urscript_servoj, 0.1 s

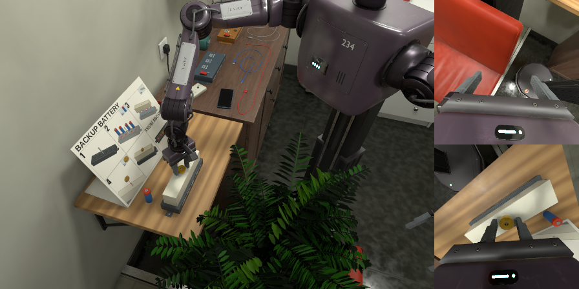R joints 85 33 -122 78 -55 2 -141, 513 -222 965, 0 0 -100, 99 15 0, 41. L joints -26 117 -90 120 56 15 -116, 137 446 1060, 49 -28 -83, -47 -88 3, 110. Torso joints 946. Base. Camera 816 441 1879, -39 -55 -74, -83 56 1
servoj([1.4833, 0.5752, -2.1356, 1.3673, -0.9513, 0.0409, -2.4626]) # right
rq_move(161) # right
servoj([-0.4587, 2.0461, -1.5741, 2.0991, 0.9841, 0.2591, -2.0212]) # left
rq_move(0) # left
set_torso([0.946])
set_base([0.000, 0.000, 0.0000])

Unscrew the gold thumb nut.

servoj([1.4399, 0.5934, -2.0626, 1.3543, -0.9935, 0.0055, -2.1935]) # right
servoj([-0.4585, 2.0472, -1.5741, 2.1002, 0.9841, 0.2585, -2.0216]) # left
set_base([0.000, 0.000, 0.0002])
